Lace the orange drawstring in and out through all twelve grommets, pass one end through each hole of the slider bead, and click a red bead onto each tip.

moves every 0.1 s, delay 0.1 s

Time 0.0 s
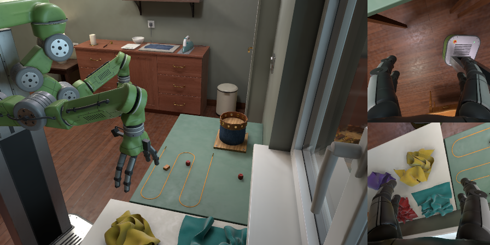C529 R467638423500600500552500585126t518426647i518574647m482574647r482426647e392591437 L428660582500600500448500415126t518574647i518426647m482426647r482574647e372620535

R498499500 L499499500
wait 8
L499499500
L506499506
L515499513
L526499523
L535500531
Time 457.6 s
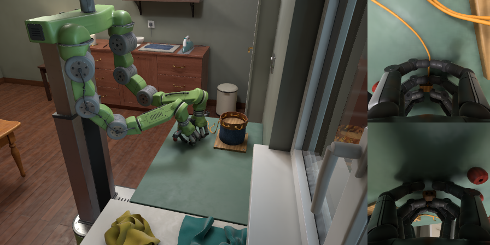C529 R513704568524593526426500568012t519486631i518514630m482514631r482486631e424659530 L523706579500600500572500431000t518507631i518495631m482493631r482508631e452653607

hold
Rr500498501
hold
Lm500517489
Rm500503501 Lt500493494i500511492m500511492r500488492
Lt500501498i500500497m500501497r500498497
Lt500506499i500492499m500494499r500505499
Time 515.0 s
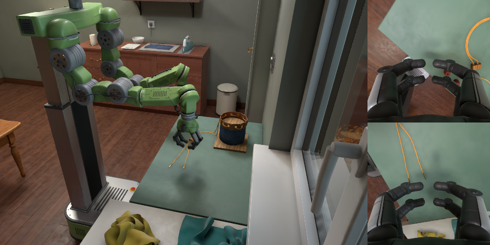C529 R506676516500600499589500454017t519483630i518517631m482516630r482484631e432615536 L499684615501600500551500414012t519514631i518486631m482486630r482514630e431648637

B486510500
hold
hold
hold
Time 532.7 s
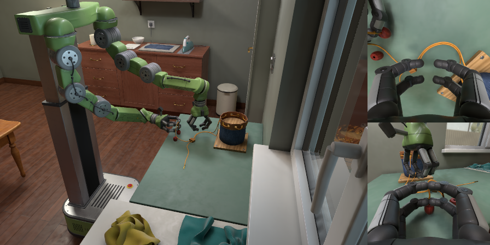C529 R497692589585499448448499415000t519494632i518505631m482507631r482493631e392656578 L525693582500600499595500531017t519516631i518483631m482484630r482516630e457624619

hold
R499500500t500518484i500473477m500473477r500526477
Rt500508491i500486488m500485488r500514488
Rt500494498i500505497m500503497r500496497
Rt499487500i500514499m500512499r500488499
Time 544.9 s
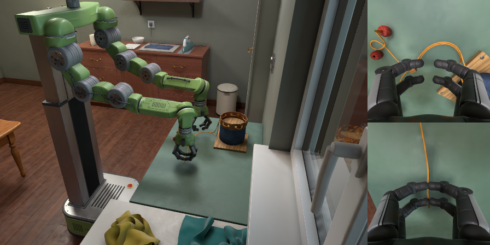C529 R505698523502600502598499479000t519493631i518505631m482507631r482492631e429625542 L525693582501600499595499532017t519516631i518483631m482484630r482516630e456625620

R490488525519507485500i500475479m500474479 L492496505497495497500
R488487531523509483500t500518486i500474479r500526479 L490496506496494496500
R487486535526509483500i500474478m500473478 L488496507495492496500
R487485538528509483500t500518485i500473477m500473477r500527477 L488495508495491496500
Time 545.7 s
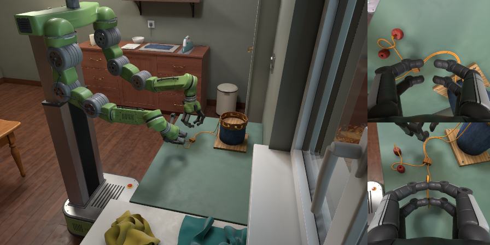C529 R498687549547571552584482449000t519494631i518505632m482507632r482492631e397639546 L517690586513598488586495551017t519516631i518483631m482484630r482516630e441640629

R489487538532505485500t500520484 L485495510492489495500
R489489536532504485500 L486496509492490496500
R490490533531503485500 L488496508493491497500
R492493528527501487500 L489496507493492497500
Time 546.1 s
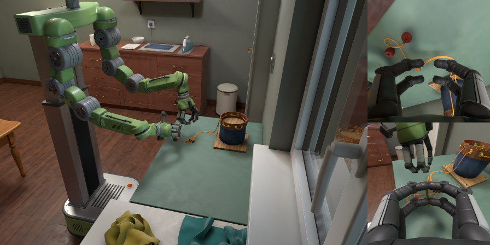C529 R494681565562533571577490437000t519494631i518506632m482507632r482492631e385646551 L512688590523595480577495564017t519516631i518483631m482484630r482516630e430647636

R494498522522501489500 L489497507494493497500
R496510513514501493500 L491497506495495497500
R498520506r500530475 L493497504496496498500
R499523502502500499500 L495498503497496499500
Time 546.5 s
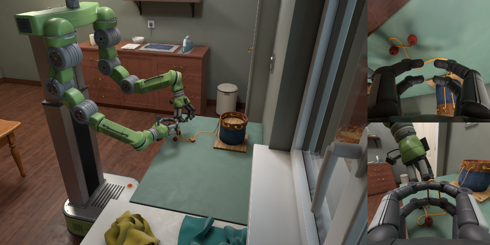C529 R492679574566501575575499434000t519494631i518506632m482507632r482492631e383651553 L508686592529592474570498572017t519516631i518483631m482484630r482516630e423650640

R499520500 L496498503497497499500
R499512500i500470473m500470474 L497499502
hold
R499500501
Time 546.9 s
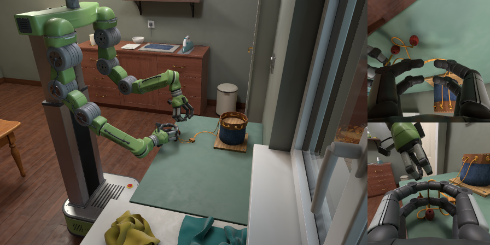C529 R492687574566499575575500434000t519494631i518506632m482508632r482493632e385654552 L506686593532591472567500574017t519516631i518483631m482484630r482516630e419652642

hold
L499499501500499500500
R500500500
hold
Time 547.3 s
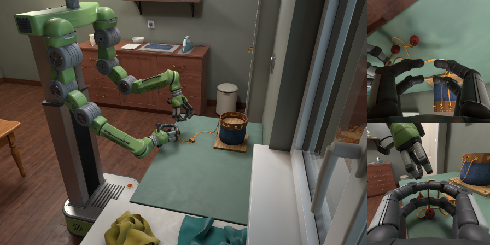C529 R492688574566499575575500434000t519494631i518506632m482508632r482493632e385654552 L506686594532591472566500575017t519516631i518483631m482484630r482516630e419652642

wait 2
R499499500
R500499499
R500500499
R500501500
R499503500
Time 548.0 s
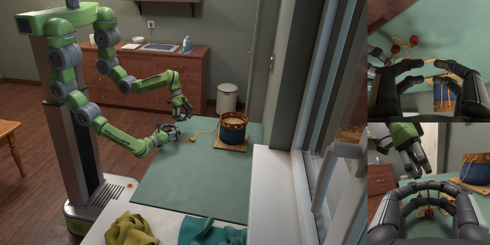C529 R492688574566499575575499434000t519494631i518506632m482508632r482493632e386654552 L506685594532591472566500575017t519516631i518483631m482484630r482516630e419652642

R499504500
R499505500
R500505501
R500505501
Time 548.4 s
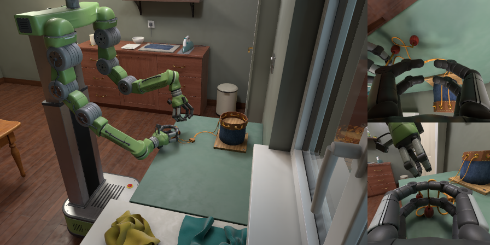C529 R492690573566499575575500434000t519494631i518506632m482508632r482493632e387654552 L506686594532591472566500575017t519516631i518483631m482484630r482516630e419652642

R499505500
hold
hold
hold
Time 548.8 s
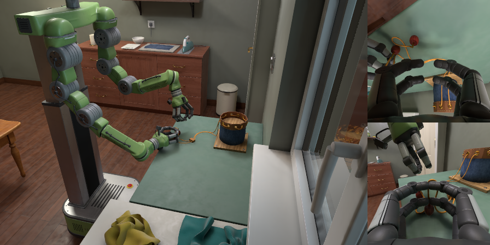C529 R492692573566499575575500434000t519494631i518506632m482508632r482493632e387654551 L506686594532591472566500575017t519516631i518483631m482484630r482516630e419652642

hold
R499502501
R500505501
R500507500
R499506500
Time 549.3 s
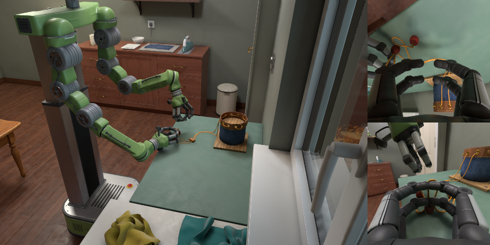C529 R492693574566499575575500434000t519494631i518506632m482508632r482493632e388655551 L506686594532591472566500575017t519516631i518483631m482484630r482516630e419652642

R498507500r500530474 L499500500
R498510501
R498512501
R498512501
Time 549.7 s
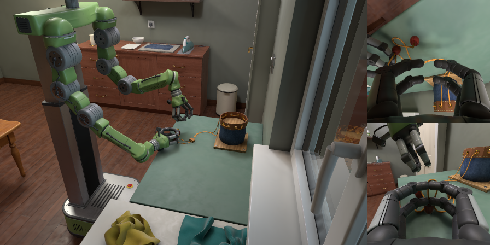C529 R492693573567499575575499433000t519494631i518506632m482507632r482492632e389655551 L506685594532590472566500575017t519516631i518483631m482484630r482516630e419652642

R498512501
hold
hold
hold
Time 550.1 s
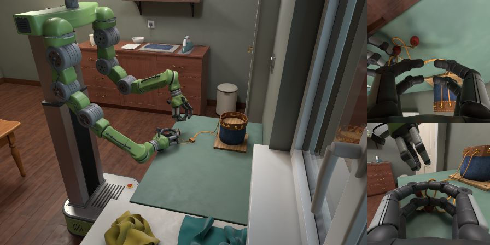C529 R492694573567499575575499433000t519494631i518506632m482507632r482492632e390655550 L506685594532590472566500575017t519516631i518483631m482484630r482516630e419652642

hold
R498505501
R498501501
R498497501
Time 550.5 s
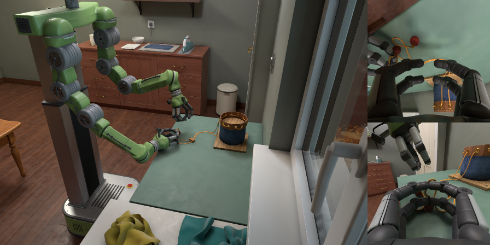C529 R492694573567499575575499433000t519494631i518506632m482507632r482492632e390655551 L506685594532591472566500575017t519516631i518483631m482484630r482516630e420652642

R498494501
R498490500
R498488500
R498490501500500499500
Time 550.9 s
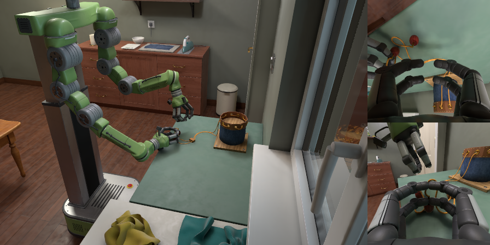C529 R492692573566500575575500434000t519494631i518506632m482507632r482492632e388655551 L506686593532591472566500575017t519516631i518483631m482484630r482516630e419652642

R499491501
R499495500
hold
R500498500
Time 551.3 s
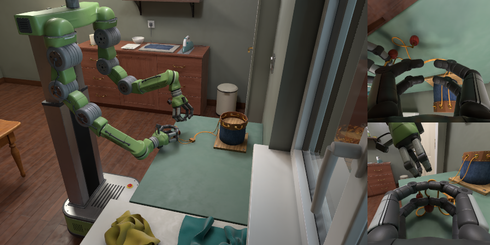C529 R492689574567499575575499433000t519494631i518506632m482507632r482492632e386654552 L506686593532591472566500575017t519516631i518483631m482484630r482516630e419652642

hold
hold
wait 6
R499503500
R499507500
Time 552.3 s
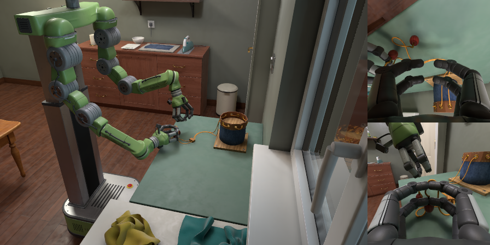C529 R492689573566499575575499434000t519494631i518506632m482507632r482492632e386654552 L506686593532591472566500575017t519516631i518483631m482484630r482516630e419652642

R500509500
R499510501
R499509501
R498509501
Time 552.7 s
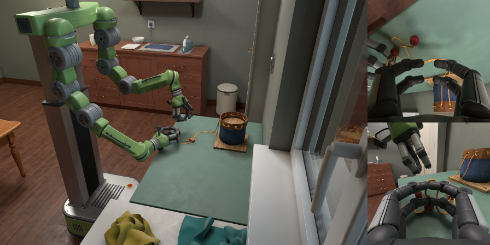C529 R492692573566499575575499434000t519494631i518506632m482507632r482492632e388655551 L506686593532591472566500575017t519516631i518483631m482484630r482516630e419652642

R500504500
hold
hold
hold
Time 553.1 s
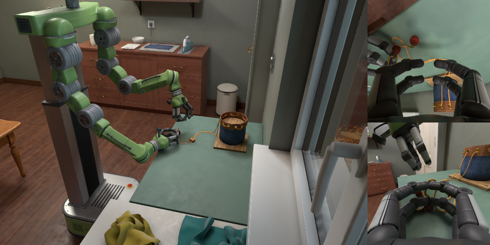C529 R492694573566499575575499434000t519494631i518506632m482507632r482492632e389655551 L506686594532591472566500575017t519516631i518483631m482484630r482516630e419652642

Rr500530474
Rt499513489i500479482m500479482r500522482
Rt500499496i500497493m500496493r500504493
Rt500488499i500512498m500510498r500491498
Rt500487500i500514499m500513499r500488499
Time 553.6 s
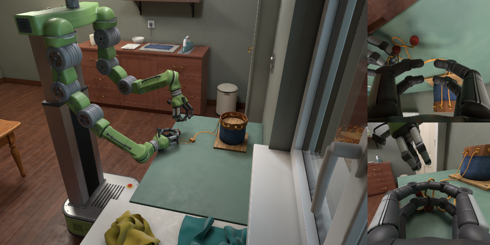C529 R492694573566499575575499434000t519493631i518506632m482507632r482492632e389655551 L506686593532591472566500575017t519516631i518483631m482484630r482516630e419652642

Rt500488501i500514501m500514501r500486501
Rt500496501i500507501m500508501r500493501
Ri500502500m500502500r500498500
Rt500501500m500499500r500501500
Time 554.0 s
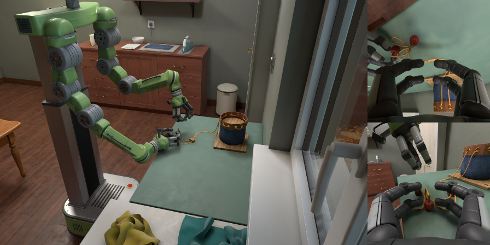C529 R492695573566499575575499434022t519480630i518519630m482519630r482481630e389655551 L506686593532591472566500575017t519516631i518483631m482484630r482516630e419652642

hold
hold
hold
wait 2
R495499497t500495500i500504500m500504500r500496500 L498494502t500504500i500497500m500497500r500504500
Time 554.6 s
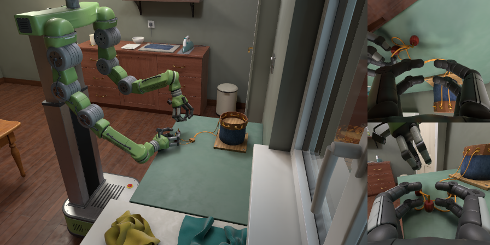C529 R492695573566499575575499434023t519481630i518520630m482519630r482481630e389655551 L506686593532591472566500575017t519516631i518483631m482484630r482516630e419652642

R492500493t500490500i500510500m500510500r500490500 L496489503t500509500i500491500m500491500r500509500
R490500491t500487502i500513502m500513502r500487502 L495486504t500514500i500486500m500486500r500514500
R491499490 L495485504t500513501i500487501m500486501r500514501
R490495490 L495480504i500491501
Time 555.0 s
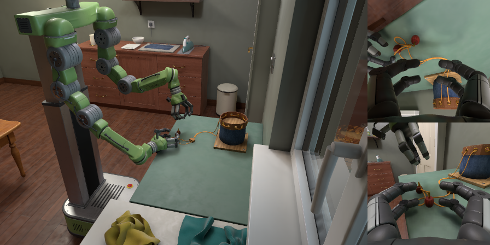C529 R490695570567499575575499433044t519470632i518529631m482529631r482471631e388655551 L505682595532590472566500575038t519527631i518474631m482474631r482526631e419651643

R490491490i500502500r500498500 L494477505m500495501r500505501
R490485490 L493475506e502496500
R490479490 L494475505e504496499
R492470492 L495475505
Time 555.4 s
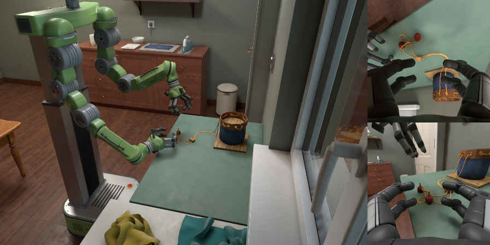C529 R486690566567499575575499433050t519467632i518533632m482533632r482467632e384655551 L503672597532590472566500575050t519533632i518467632m482467632r482533632e419649643

R494462494 L495476504
R491461492 L495480504
R487465487 L497483503
R486474486 L497486503
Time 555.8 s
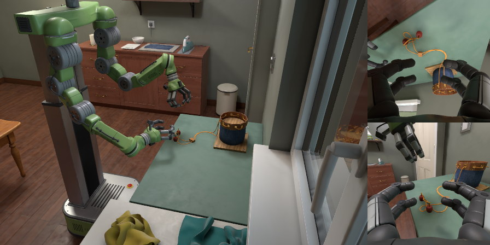C529 R483678563567500575575499433050t519467632i518533632m482533632r482467632e379651553 L501664598532590472566500575050t519533632i518467632m482467632r482533632e420646643

R489482489 L498489502
R494491494 L498494501
R498496498
L499499500
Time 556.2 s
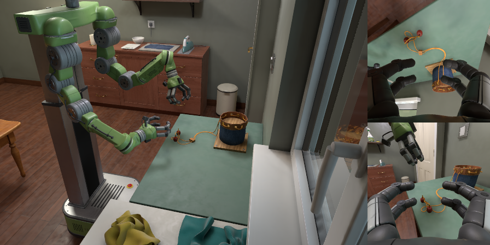C529 R479670558567499575575499433050t519467632i518533632m482533632r482467632e376650554 L500660599532591472566500575050t519533632i518467632m482467632r482533632e421644642

hold
hold
hold
hold
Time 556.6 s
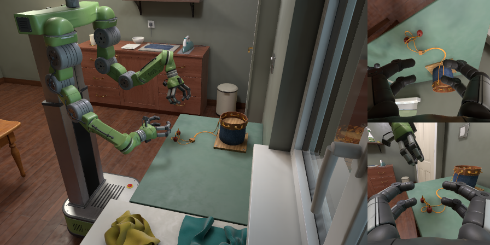C529 R479670558566499575575499434050t519467632i518533632m482533632r482467632e376650554 L501660598532591472566500575050t519533632i518467632m482467632r482533632e421644642

hold
hold
hold
hold
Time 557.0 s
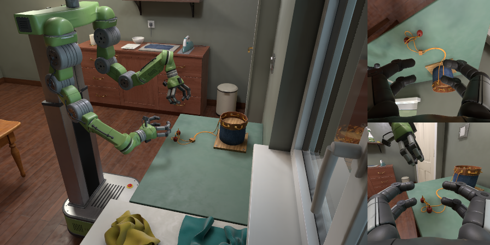C529 R479670558566499575575499434050t519467632i518533632m482533632r482467632e376650554 L501660598532591472566500575050t519533632i518467632m482467632r482533632e421644642

done
